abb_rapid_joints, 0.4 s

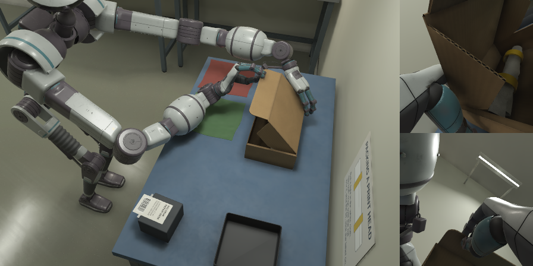R joints 92 14 -80 84 -71 -74 105, 910 122 1077, 100 -1 8, -8 0 100, 0, tips 22 54 151, 29 72 154, 6 74 153. L joints 106 21 -58 36 96 -49 -49, 1089 174 916, 26 -17 -95, -66 68 -30, 105, tips 21 5 154, 30 -121 154, 6 -121 154. Torso joints 385. Base. Camera 998 -1006 1939, -20 65 -74, 96 29 0
T_ROB_R: MoveAbsJ [92.4,13.9,-80.0,83.8,-71.3,-74.2,105.1], vmax, fine, tool0;
T_ROB_R: g_MoveTo 0.0;
T_ROB_R: Set_thumb [21.8,54.5,151.3];
T_ROB_R: Set_index [29.3,72.4,153.8];
T_ROB_R: Set_middle [5.9,73.5,152.9];
T_ROB_L: MoveAbsJ [106.0,20.7,-58.2,35.5,95.7,-48.8,-49.2], vmax, fine, tool0;
T_ROB_L: g_MoveTo 105.1;
T_ROB_L: Set_thumb [21.4,4.9,153.6];
T_ROB_L: Set_index [30.0,-120.6,154.5];
T_ROB_L: Set_middle [5.7,-120.7,154.4];
Set_torso [385.2];
Set_base [0.0,0.0,0.0];

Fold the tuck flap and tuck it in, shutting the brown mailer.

T_ROB_R: MoveAbsJ [92.3,13.6,-81.0,82.6,-71.4,-75.0,106.0], vmax, fine, tool0;
T_ROB_R: Set_thumb [23.9,68.4,145.7];
T_ROB_R: Set_index [29.1,60.5,149.7];
T_ROB_R: Set_middle [6.1,69.9,151.5];
T_ROB_L: MoveAbsJ [106.0,20.6,-58.1,35.2,95.9,-48.9,-49.7], vmax, fine, tool0;
T_ROB_L: g_MoveTo 104.9;
T_ROB_L: Set_thumb [21.4,4.8,153.7];
T_ROB_L: Set_index [30.6,-120.7,154.3];
T_ROB_L: Set_middle [5.8,-120.9,154.4];
